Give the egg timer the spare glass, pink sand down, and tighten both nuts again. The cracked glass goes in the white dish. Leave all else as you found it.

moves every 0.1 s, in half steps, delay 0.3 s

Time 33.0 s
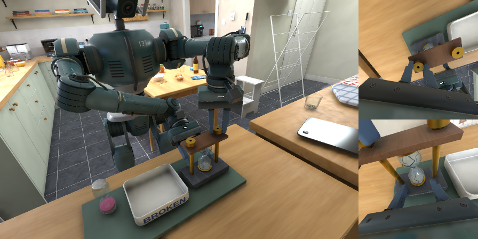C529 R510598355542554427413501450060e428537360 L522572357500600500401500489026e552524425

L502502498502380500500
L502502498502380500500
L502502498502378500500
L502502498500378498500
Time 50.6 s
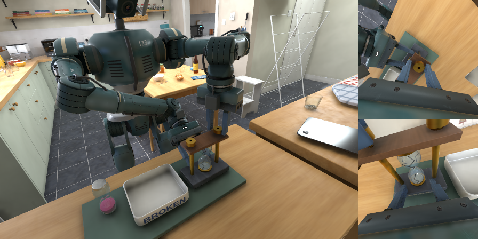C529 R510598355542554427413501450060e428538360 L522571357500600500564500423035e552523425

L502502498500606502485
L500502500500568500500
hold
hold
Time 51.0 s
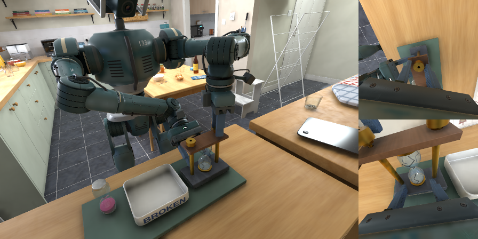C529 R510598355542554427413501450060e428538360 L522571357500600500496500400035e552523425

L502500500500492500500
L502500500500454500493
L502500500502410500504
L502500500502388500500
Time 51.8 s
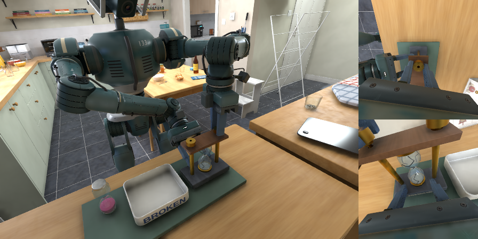C529 R510598355542554427413501450060e428538360 L522571356500600500547500412026e552523425

L500502500502384500500
L498502500502382500500
L498500500500382500500e502490504
L498500500500384500500
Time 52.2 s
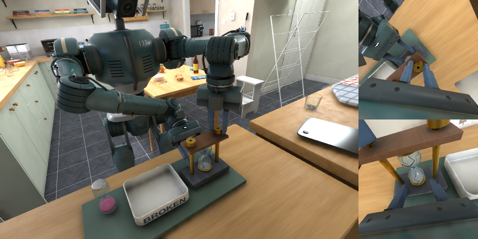C529 R510598355542554427413501450060e428538360 L522571357500600500594500466027e552523425

L498500498500382500500
L498500498500384500500
L498500498500384500500
L500500498502386500500
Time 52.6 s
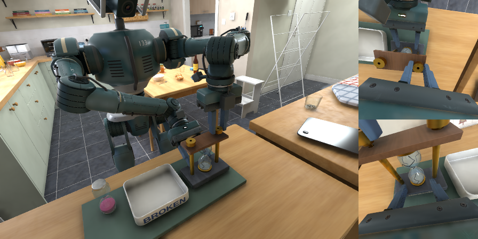C529 R510598355542554427413501450060e428538360 L522571357500600500587500548026e552521425

L502500498502386500500
L502502498500382500500
L502502500500384498500e500488502
L502502500502384500500
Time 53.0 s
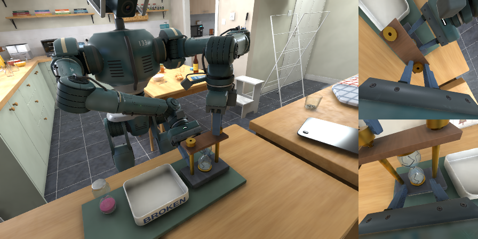C529 R510598355542554427413501450060e428538360 L521571357500600500513500599026e552521425

L502502500502394500500
L502502502502432500500
L500502502502472500500
hold
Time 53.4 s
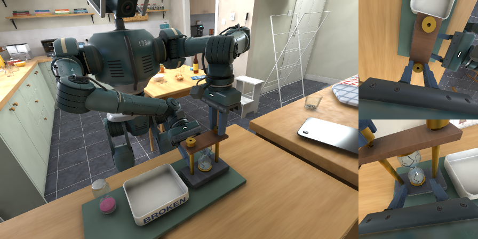C529 R510598355542554427413501450060e428538360 L522571356500600499436501577027e552519425

hold
L500500500
L500498500
L500494500
L500490500
R500500500500500500500 L500500500500500500500
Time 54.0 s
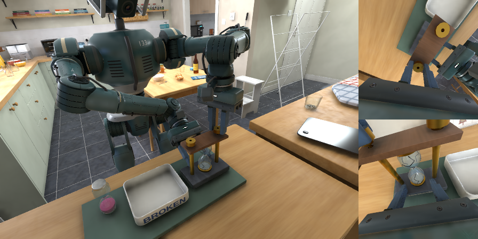C529 R510598355542554427413501450060e428538360 L522571356500600500427500569026e552519425

hold
hold
hold
hold
L500502500
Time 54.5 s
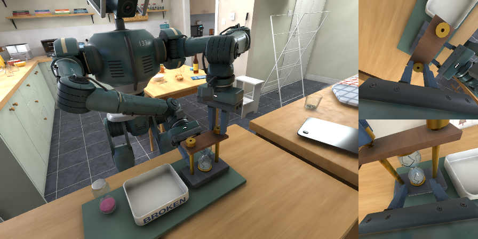C529 R510598355542554427413500450060e428538360 L522571356500600500427500569026e552519426

R500502500
R500508500502500500500 L500500502
R498514500504500500500 L500496502
R498514502
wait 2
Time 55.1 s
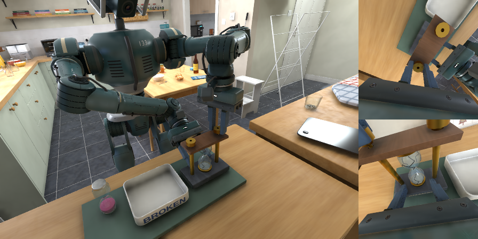C529 R510598355542554427413501450060e428538360 L522571357500600499427500569026e552519425

hold
L500500498
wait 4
L500502496
hold
hold
hold
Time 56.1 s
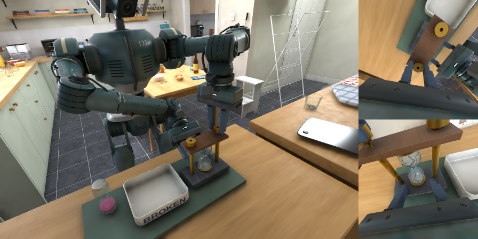C529 R510598355542554427413501450060e428538360 L522571357500600500427500569026e552519425

L502486498498506500500
L506472499492516497500
L520458500483534490500
L540454502477554486500
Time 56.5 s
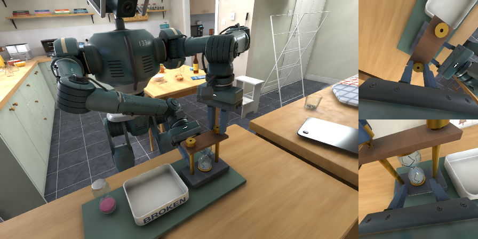C529 R510598355542554427413501450060e428538360 L522571356500600500428500569026e552519425

L565462509478574482500
L585480514480586476500
L593508519487592473500
L587536519495592471500
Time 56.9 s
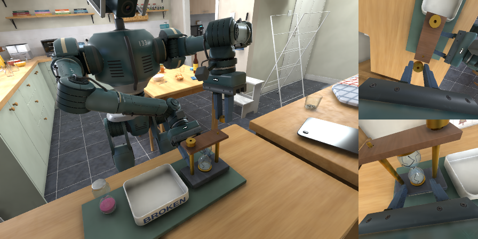C529 R510598355542554427413501450060e428538360 L530561357507598483460518590026e558515434

L569566515505592472500
L547586513511592473500e513526527
L529600511518594478500
L517602508524594484500
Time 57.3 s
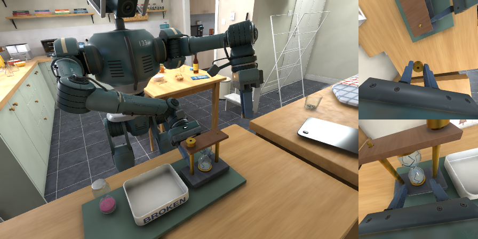C529 R510598355542554427413501450060e428538360 L546565361511595472520525595026e564519446

L509602509531592491500
L505594509532588497500
L503584508530574503500
L501570506525552507500
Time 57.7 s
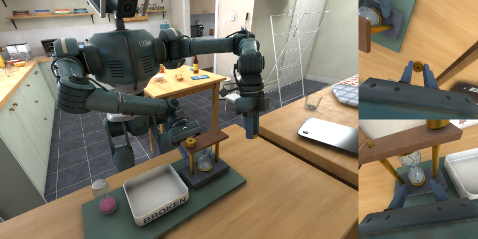C529 R510598355542554427413501450060e428538360 L551588364506598483583504555026e565527446

L502554504516528504500
L500542500
L500530500500502500500
L500520500
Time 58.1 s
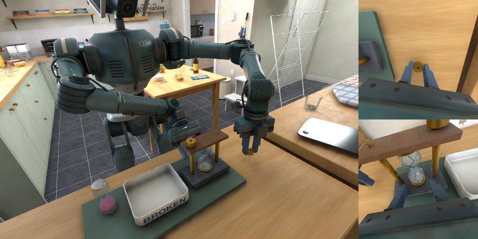C529 R510598355542554427413501450060e428538360 L552604366500600500598500518026e561533438

hold
L502506498
hold
hold
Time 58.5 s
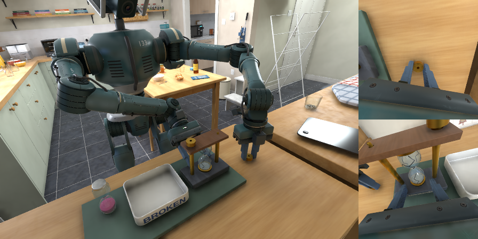C529 R510598355542554427413501450060e428538360 L552607366500600500598500517026e561535438

L502502498
hold
hold
hold
L500502498500500500518
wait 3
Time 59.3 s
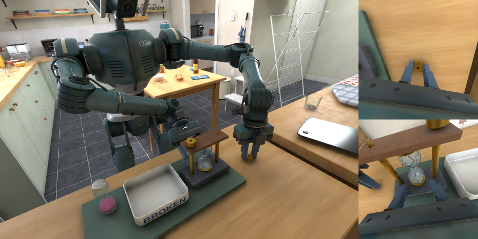C529 R510598355542554427413501450060e428538360 L552607366500600500598500517032e561535438

L500496500
L502482500
L502464498496510498500
L499450494488534495500
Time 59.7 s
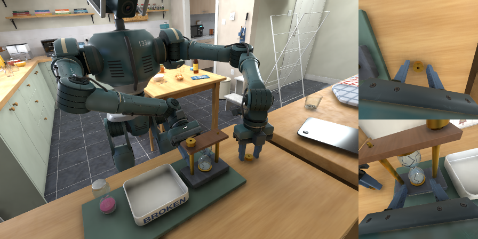C529 R510598355542554427413501450060e428538360 L552607366500600500598500517044e561535438

L495438489481560492500
L493428487479578488500
L491418487480588482500
L489416489484590478500
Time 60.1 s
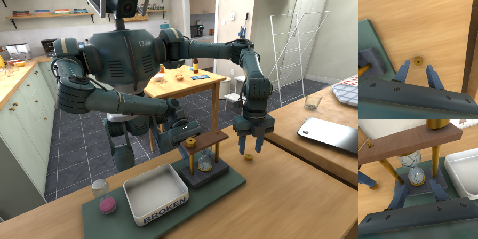C529 R510598355542554427413501450060e428538360 L552599365502600494600498501044e562532440

L487416489488592477500
L483418486494594475500e501462510
L474422483497592474500
L460428480501592472500
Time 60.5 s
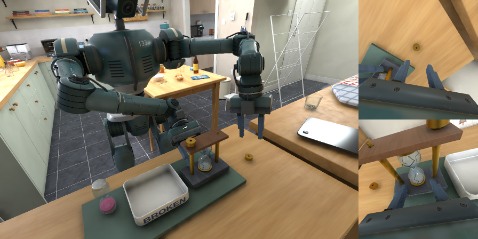C529 R510598355542554427413501450060e428538360 L549579362507597476573479435044e565524448

L446438477505592472500
L436452472509592473500
L429470471511592473500
L423484470515592475500
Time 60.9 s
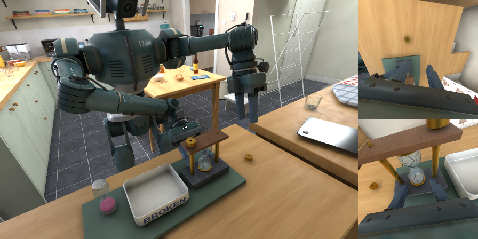C529 R510598355542554427413501450060e428538360 L541563359508595471511470405044e563517444

L421496470518592480500
L421504470520592484500
L419510470523594486503e442492432
L420514472525592490500e436494433
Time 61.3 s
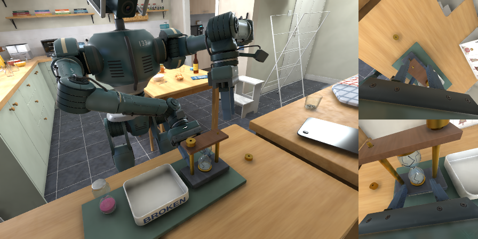C529 R510598355542554427413501450060e428538360 L527558353508596474451481415044e558514435

L426514477525586494500
L437518482522576498500
L457520486518558502500
L477524494512534503500
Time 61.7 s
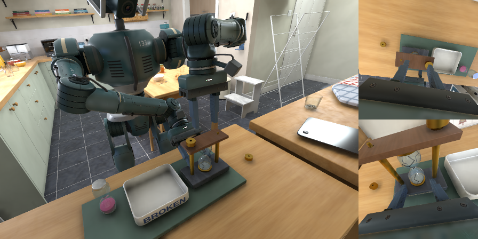C529 R510598355542554427413501450060e428538360 L510560347503599488407499464047e546512421

L492522497508516503500
hold
hold
hold
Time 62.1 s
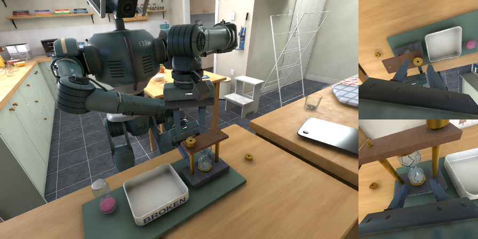C529 R510598355542554427413501450060e428538360 L501565345500600500400500499047e536516411

hold
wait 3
L502518498500500500497
L502534498500500500491
L502540500
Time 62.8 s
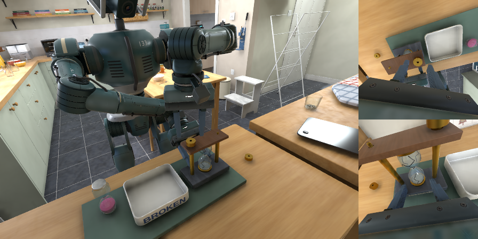C529 R510598355542554427413501450060e428538360 L501565345500600500400500500047e536516411

L502532498
L502518498
hold
L500502498
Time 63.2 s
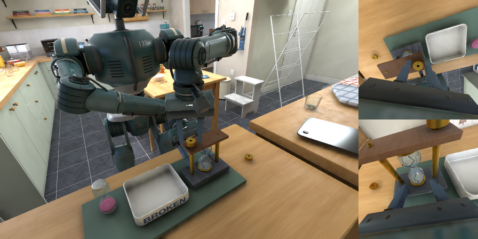C529 R510598355542554427413501450060e428538360 L502572345500600500400500500038e537519411

L500502498500500500479
hold
hold
hold
hold
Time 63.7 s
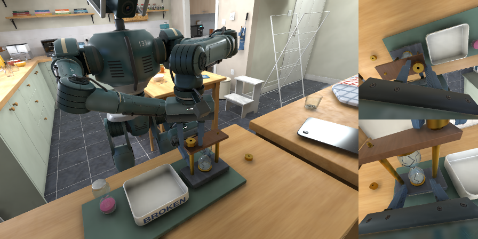C529 R510598355542554427413501450060e428538360 L502573345500600500400500500031e537520411

hold
L500500500500454500500
L500500500500408500500
L500500498502386500500
L500500498502386500500
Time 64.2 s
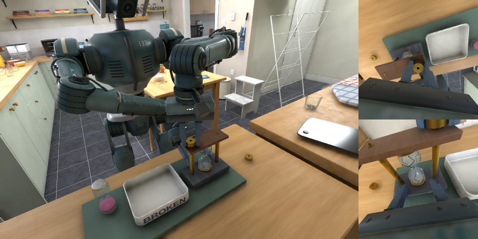C529 R510598355542554427413501450060e428538360 L502573345500600500400500497026e537520411

L500500498500386498500
L500500498500386498500
L500500498500388500500
L500500498502386500500e498486502
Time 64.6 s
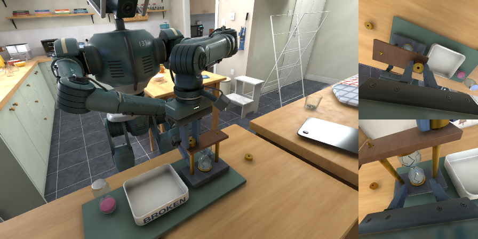C529 R510598355542554427413501450060e428538360 L502573345499600500435500424025e537519411

L500500498502386500500
L500500498502386498500
L500500498502384498500
L500500498502386500500
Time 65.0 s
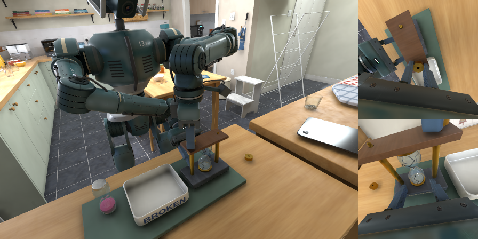C529 R510598355542554427413501450060e428538360 L502573345500600500512500401025e536517412

L500500498500386500500
L500500498500386500500
L500500498502386500500
L500500498502386500500
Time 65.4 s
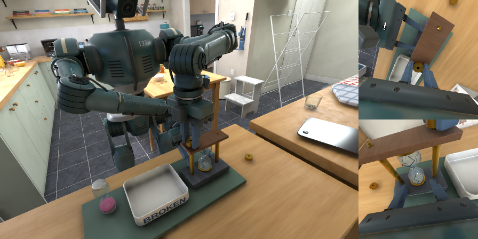C529 R510598355542554427413501450060e428538360 L502573345500600500582500442025e536515412

L500500498500386500500
L500500498500386500500e496482502
L500500498502386498500
L500500498502386498500
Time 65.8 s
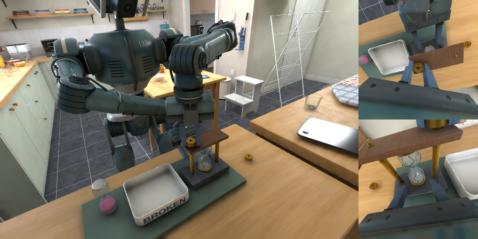C529 R510598355542554427413501450060e428538360 L502573345500600500597500523025e536514412

L500500498500386498500
L500498498500388498500
L498498498502386500500
L498498498502386500500
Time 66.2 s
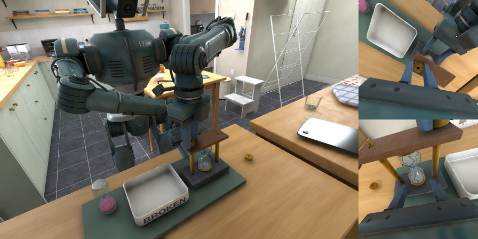C529 R510598355542554427413501450060e428538360 L502573345500600500548500588025e535511412

L498498498502386500500
L498498498502392500500
L498498498500434500500
L498498498500476500500
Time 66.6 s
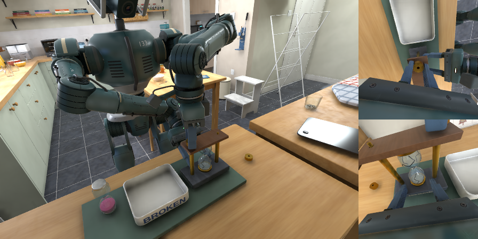C529 R510598355542554427413501450060e428538360 L502573345500600500478500597025e534509412

hold
hold
L498498498500500500510
hold
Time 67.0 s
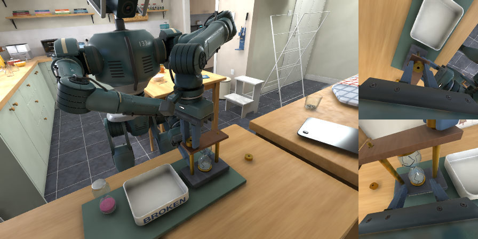C529 R510598355542554427413501450060e428538360 L502573345500600500432500574025e534507412

hold
hold
L502502498502510500500
L502502498500550500500
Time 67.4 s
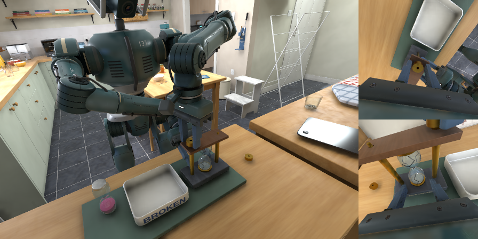C529 R510598355542554427413501450060e427538360 L501572345500600500432500573035e533507412

L502502498500594500500
L502502500500614500500
L502502498500618502500
L500502500500622502500
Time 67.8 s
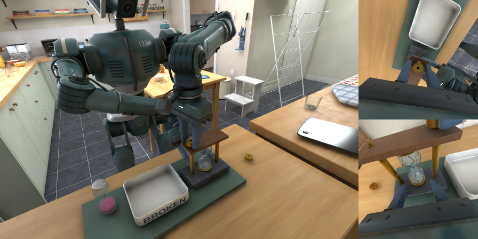C529 R510598355542554427413501450060e428538360 L502572345500600500452500588035e534509412

L500502498500620500500e502506500
L500502498500620500500
L502500498500620500500
L502502500500620500500
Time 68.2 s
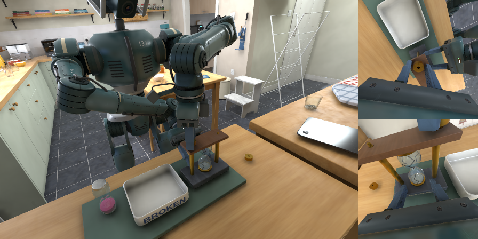C529 R510598355542554427413501450060e428538360 L502572345499600500538500593035e535511412

L500502500500620502500
L500502498500620502500
L502500498498618502500
L502502498498622500500
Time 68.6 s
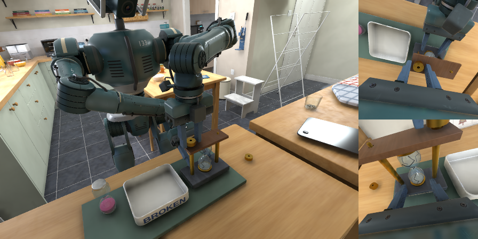C529 R510598355542554427413501450060e428538360 L502572345500600500591500540035e535513412

L500502498500620500500
L500500498500620500500
L500500498500620502500
L502502500500618502500
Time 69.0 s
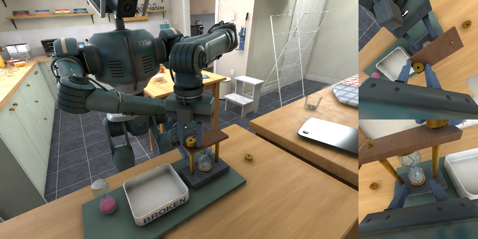C529 R510598355542554427413501450060e428538360 L502572345500600500589500454035e536515412

L502502498500620500500e500502500
L502502498500622500500
L500500498500618500500
L500502500500620500500
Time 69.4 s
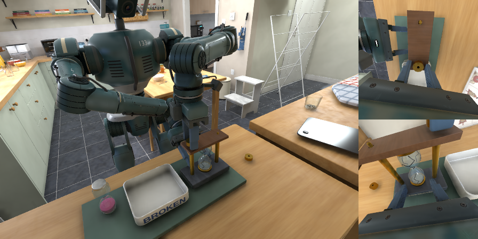C529 R510598355542554427413501450060e428538360 L502572345499600500522500402035e537518411

L500502500500620502500
L502502498500620502500
L502502498500620500500
L500500498500620500500
